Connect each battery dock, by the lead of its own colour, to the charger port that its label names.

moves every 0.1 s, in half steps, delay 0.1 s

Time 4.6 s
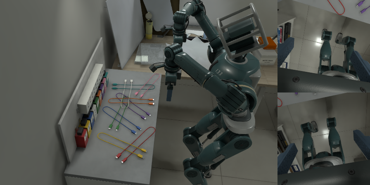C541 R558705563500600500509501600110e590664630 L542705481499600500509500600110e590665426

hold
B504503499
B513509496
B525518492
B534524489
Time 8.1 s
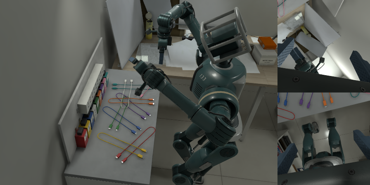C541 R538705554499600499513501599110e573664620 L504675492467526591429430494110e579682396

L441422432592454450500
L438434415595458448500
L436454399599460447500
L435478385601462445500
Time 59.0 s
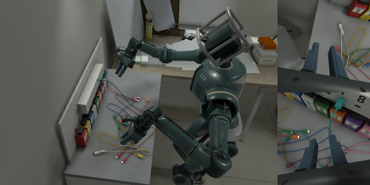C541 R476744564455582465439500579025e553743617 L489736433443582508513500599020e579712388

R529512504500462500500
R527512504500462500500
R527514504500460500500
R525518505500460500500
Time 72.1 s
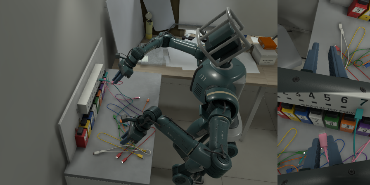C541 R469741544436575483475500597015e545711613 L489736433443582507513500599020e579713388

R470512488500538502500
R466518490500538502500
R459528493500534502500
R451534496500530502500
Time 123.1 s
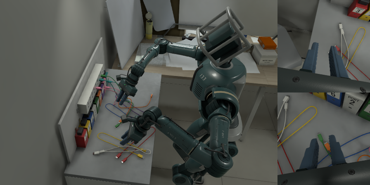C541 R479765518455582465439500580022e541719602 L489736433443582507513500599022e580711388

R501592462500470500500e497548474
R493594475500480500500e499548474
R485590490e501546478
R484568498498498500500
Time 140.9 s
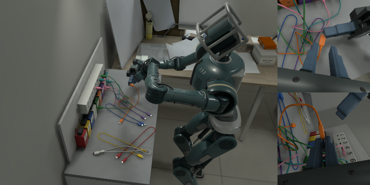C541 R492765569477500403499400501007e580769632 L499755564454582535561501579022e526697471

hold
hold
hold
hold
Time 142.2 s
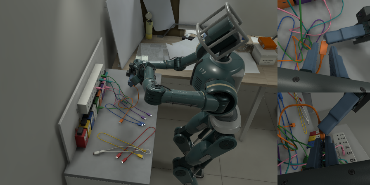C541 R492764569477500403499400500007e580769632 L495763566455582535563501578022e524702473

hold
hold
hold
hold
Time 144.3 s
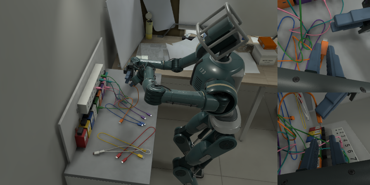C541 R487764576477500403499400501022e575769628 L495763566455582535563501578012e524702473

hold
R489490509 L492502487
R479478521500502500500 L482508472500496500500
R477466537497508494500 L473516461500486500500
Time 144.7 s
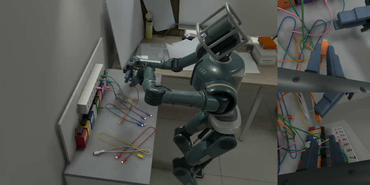C541 R486763578476500403499400501022e574769628 L494763564454582535562502578012e524703472

R484462550494514487500 L468520458500474500500
R497466553489520481500 L465526460500466500500
R506476544487524478500 L461532467500464500500e497512510
R511486535487526476500 L458538475500462500500
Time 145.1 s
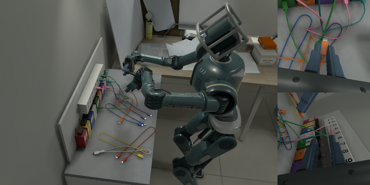C541 R483756588465498406489401507022e575767632 L487768555449582526546501589012e524705469

R514488530487526476500 L457542483500462500500
R516490528487526476500 L456544488500462500500
R516490528487526476500 L449544493500466500500
R516490530487526476500e557494535 L436548504500478502500
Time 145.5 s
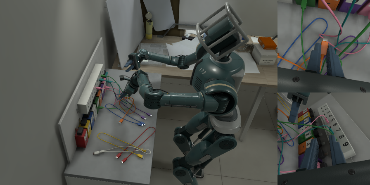C541 R487753595445497416472406522022e591770639 L476778552443582509517501599012e523712477

R516490530487526476500 L427552514
R518492528487526476500 L427548526
R518492528487524476500 L433540531e508536563
R518490528487524478500 L448524531
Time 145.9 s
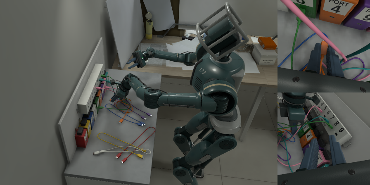C541 R490751602430501429461416537022e602766647 L461788556443582507513501599012e524721489

R516490528487526478500 L463510523
R518490528487526476500 L479502513
R518492528487524476500
R516494528488524473500e528392561
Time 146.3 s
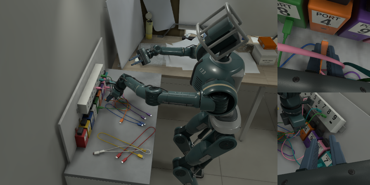C541 R494749607420507441456425550022e609758655 L456789559442581507513501599012e526724494

R514494526489524475500
R513492522489520481500
R510496517492514487500
R508496513495510491500
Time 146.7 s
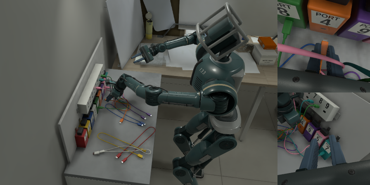C541 R496748612413516453455436562022e614735665 L456789559442581507513501599012e526724494

R505496509495510491500
R505496509495510491500e510504499
R508496515492516487500e516508498
R513492524489522481500e520508497
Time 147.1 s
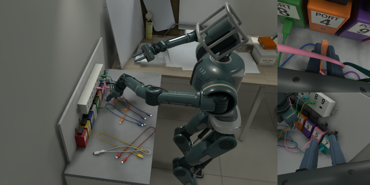C541 R498747615411520459455442568022e616730667 L456789559442581507514501599012e526723494

R516492530487526476500e520502499
R516492532487526476500e514492500
R516490530487526476500
R516492530487526476500
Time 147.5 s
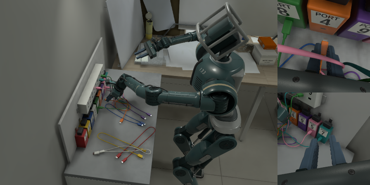C541 R501745621409532473460456580022e620730667 L456789559442581507514501599012e526723494

R516492530489526475500
R516492528489526475500 L500500500
R516490530487526476500
R518492530487526476500
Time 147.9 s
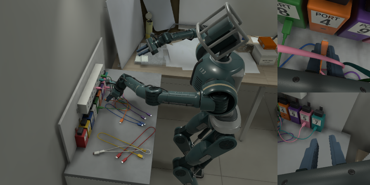C541 R505743628413548488472472592022e620723667 L456789559442581507514501599012e526723494

R518492530489526475500
R516490530489526475500
R516490532487526476500
R516492532487526476500
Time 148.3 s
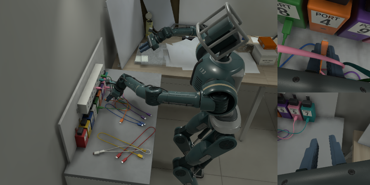C541 R509741634422563498486486598022e617724667 L456789559442581507514501599012e526723494

R518492530489526475500
R518492530489526475500
R519490536489526475500
R522488544489524477500
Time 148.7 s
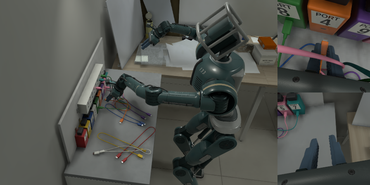C541 R513739641435576505503496600022e611728667 L456789559442581507514501599012e526723494

R524486543492520483500
R523488539494512489500
R516492528497506494500
R508496513
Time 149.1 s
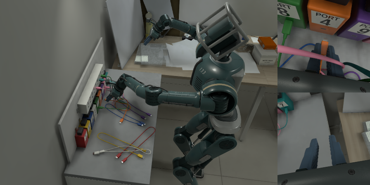C541 R518736649443582507513500599022e612725667 L456789559442581507514501599012e526723494

hold
hold
hold
L494500497
L487498494
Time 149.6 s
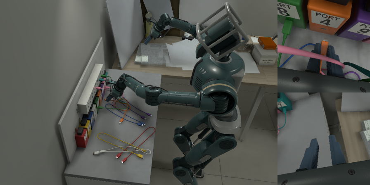C541 R518736649443582507513500599022e613725667 L456789559442581507514501599012e526723494

L485498492
L485498494
L487500496
L490502499
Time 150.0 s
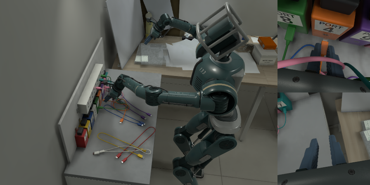C541 R518736649443582507513500599022e613725667 L453789558442581507514501599012e526724494

L490502501
L490502501
L490502501
L486502502
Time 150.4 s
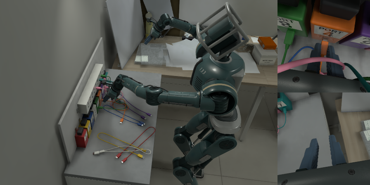C541 R518736649443582507513500599022e613725667 L451789558442581507514501599012e527725497

L482502502
L478502501
L472502504500500502500
L470502504
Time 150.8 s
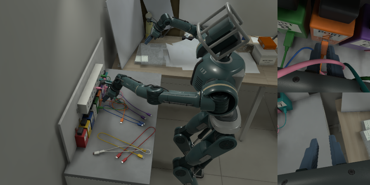C541 R518736649443582507513500599022e613725667 L449789558444583506513501599013e528726500

hold
hold
hold
L488500502
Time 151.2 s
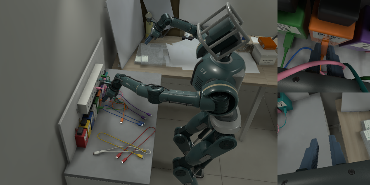C541 R518736649443582507513500599022e613725667 L449789558445583506513502599012e528727501

L500500500
L502500500
R500500500 L502500500500500502510
L500498500500500500507
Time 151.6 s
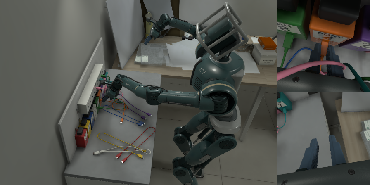C541 R518736649443582507513500599022e612725667 L449789558443582507513501599016e527726498

hold
L500500500
hold
hold
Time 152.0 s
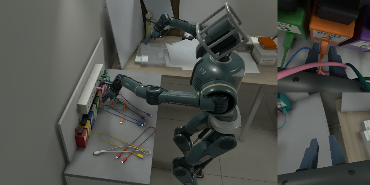C541 R518736649443582507513500599022e613725667 L450789558443582507513501599019e527726498

hold
L510488499500500500511
L524472497
L541454493e486454453
L559440490e485440447
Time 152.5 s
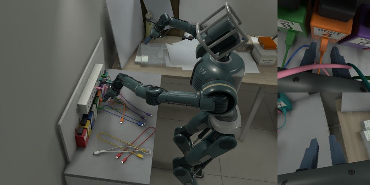C541 R518736649443582507513500599022e613725667 L453785558443582507514501599030e525721492

L573432484500498500500e490436441
L579432484500496500500e495442448
L575438484500484500500
L567448485500470498500
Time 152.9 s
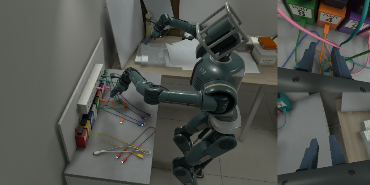C541 R518736649443582507513500599022e612725667 L468771554442581506511501599030e524709482

L556456485500464498500
L550462483498462500500
L546468478498460500500
L541476470500460500500e504480512
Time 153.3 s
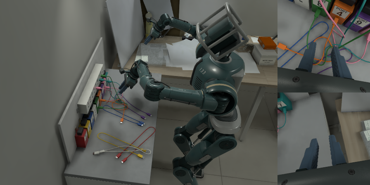C541 R518736649443582507513500599022e612725667 L479763551442581493489501599030e524704483

L529492458500462498500e502486498
L517506447500462498500
L509514442500462500500
L507518443500460500500
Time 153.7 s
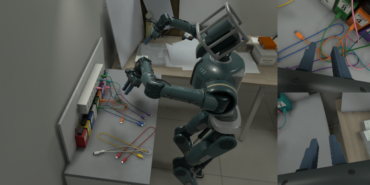C541 R518736649443582507513500599022e613725667 L486761541448582475458500591030e524702482

L507520443500460500500
L505524445500462500500
L503528447500462500500e498514486
L502534451500462500500e499514490
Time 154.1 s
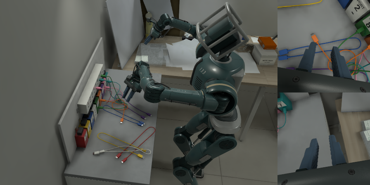C541 R518736649443582507513500599022e613725667 L487765531455582463436500577030e524705479

L497544462498462500500
L491558475498464498500
L483576490500474498500
L477586497500484500500
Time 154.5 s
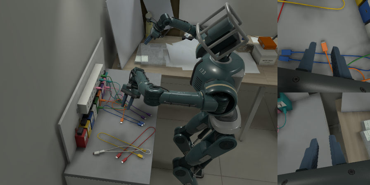C541 R518736649443582507513500599022e612725667 L485777522469581451416500554030e523714481

L480574501
L486550502
L494524501
L498508500
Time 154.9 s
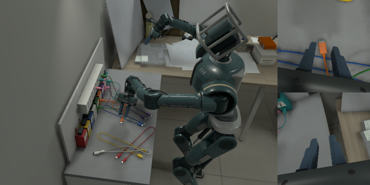C541 R518736649443582507513500599022e612725667 L482790522471581449413500550030e524721484

hold
hold
L497512496500498500500
L497526492e502508500
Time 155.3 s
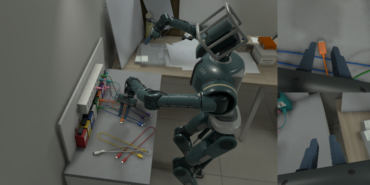C541 R518736649443582507513500599022e612725667 L482791522471581450414500550030e524722484

L497530492500498500500e502510502
L497524496
L500516500
hold
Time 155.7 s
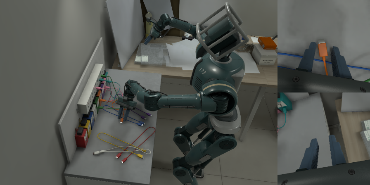C541 R518736649443582507513500599022e612725667 L481796521472581449413500549030e524724485

hold
L500500500500500500470
hold
hold
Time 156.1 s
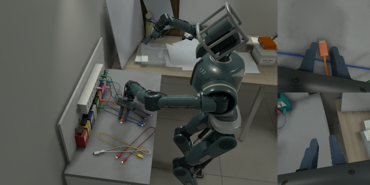C541 R518736649443582507513500599022e612725667 L481797521471581449413500549018e524724485

hold
hold
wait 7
L500484500
L498466500500502500500
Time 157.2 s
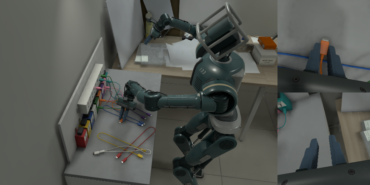C541 R518736649443582507513500599022e612725667 L481796521471581449413500549015e524724485

L496444501500510500500
L496432503500520500500
L494430503500528498500e496450468
L492436503500534498500e500446468
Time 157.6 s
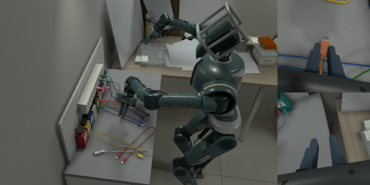C541 R518736649443582507513500599022e612725667 L480786521468581452417500555015e523718481

L488440504500538498500
L489444506500538498500
L487444506500538498500
L485442506500538498500
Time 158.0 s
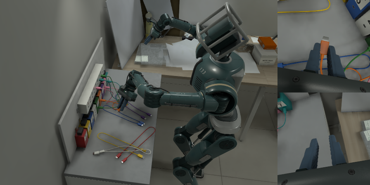C541 R518736649443582507513500599022e613725667 L479773522457582461434501575015e524708474

L485442506500538500500
L483444506500536500500
L481446507500536498500e510468470
L477448509500538498500e511470472
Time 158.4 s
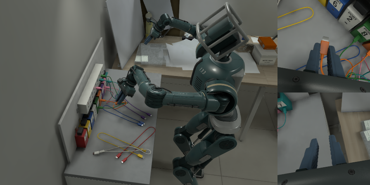C541 R518736649443582507513500599022e612725667 L475759523448582476461502592015e526699466

L469450512500538500500
L464456515498538500500
L456470516498538500500
L450482519500536500500
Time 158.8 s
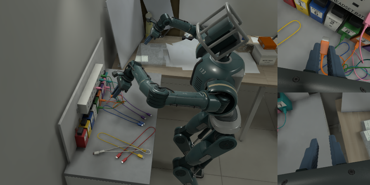C541 R518736649443582507513500599022e612725667 L468749526444582490488503599015e527697462

L440494520500532498500
L436504520500528500500
L446512515500518500500
L463514509e495508523
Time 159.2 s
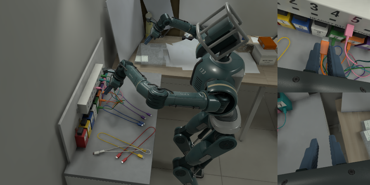C541 R518736649443582507513500599022e612725667 L457748530444583502509504600015e526699464

L480508505
hold
hold
hold
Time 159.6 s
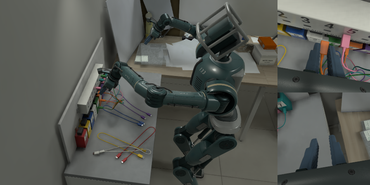C541 R518736649443582507513500599022e612725667 L452750531444583504512504599015e525700467

hold
L492500501500502502500
L484498502501502504500
L484500502
L488502502
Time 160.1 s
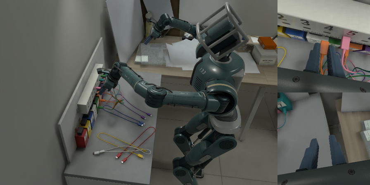C541 R518736649443582507513500599022e612725667 L450750531443582504512504599015e525701468

L490504501
L490504501
L490504501
L486502502
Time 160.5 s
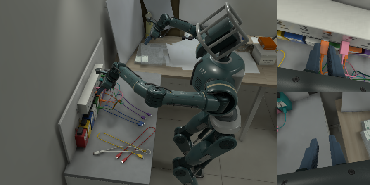C541 R518736649443582507513500599022e612725667 L448750531442582504512504599015e525702469

L480502503
L476502503
L472502504
L472502504
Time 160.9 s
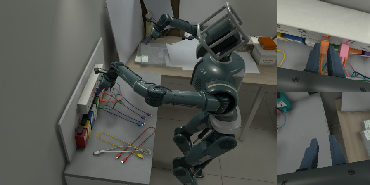C541 R518736649443582507513500599022e613725667 L446750532444583504512504599015e524703472

L472502504
hold
hold
hold
